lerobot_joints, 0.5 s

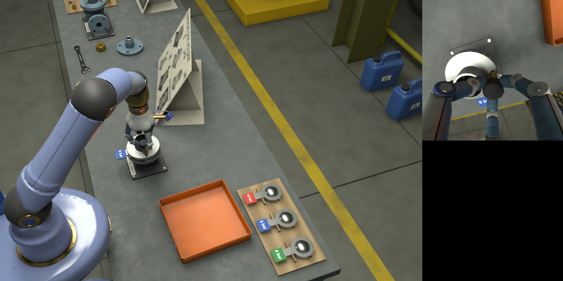R joints 0 36 51 109 -36 53 -154, 396 271 152, 0 -1 -100, -73 -68 1, 25, tips 0 -19 146, 18 10 147, -19 11 146. Torso joints 562. Base. Camera 284 -742 1222, 22 65 -73, 95 -32 0
{"j1.pos": 0.0, "j2.pos": 36.1, "j3.pos": 50.8, "j4.pos": 109.3, "j5.pos": -35.7, "j6.pos": 52.6, "j7.pos": -154.2, "grip.pos": 18, "thumb_x.pos": 0.0, "thumb_y.pos": -19.2, "thumb_z.pos": 145.9, "index_x.pos": 18.0, "index_y.pos": 10.2, "index_z.pos": 146.6, "middle_x.pos": -19.2, "middle_y.pos": 10.7, "middle_z.pos": 146.3, "t1.pos": 561.6, "forward.pos": 0.0, "left.pos": 0.0, "turn_left.pos": 0.0}

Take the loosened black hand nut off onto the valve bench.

{"j1.pos": -0.5, "j2.pos": 34.5, "j3.pos": 46.5, "j4.pos": 106.9, "j5.pos": -31.3, "j6.pos": 52.9, "j7.pos": -140.4, "grip.pos": 7, "thumb_x.pos": 0.0, "thumb_y.pos": -3.5, "thumb_z.pos": 138.2, "index_x.pos": -5.4, "index_y.pos": -0.9, "index_z.pos": 133.6, "middle_x.pos": 2.6, "middle_y.pos": -0.1, "middle_z.pos": 134.2, "t1.pos": 561.6, "forward.pos": -0.1, "left.pos": 0.0, "turn_left.pos": 0.0}
